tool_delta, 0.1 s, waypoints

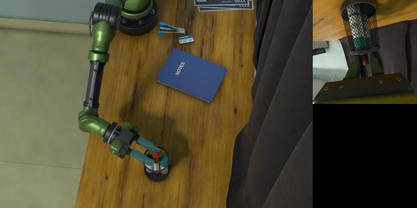R -43 1361 561, 87 21 -44, 45 0 89, 30. Camera 1487, -2 88 48, 100 2 0

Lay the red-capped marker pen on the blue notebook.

R501500501500501500496
